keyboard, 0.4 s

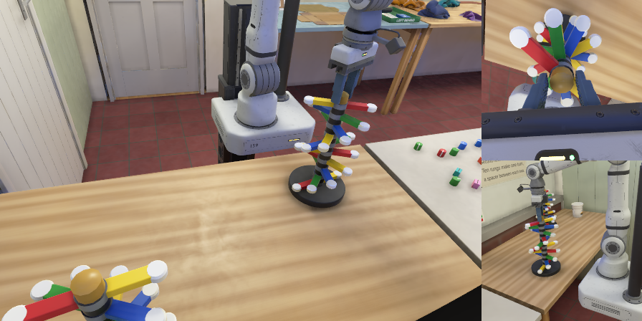R 262 328 670, 0 100 0, -76 0 -65, 38. Base. Camera 1522, 3 63 78, 100 -5 0

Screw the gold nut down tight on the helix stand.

> r1 q46
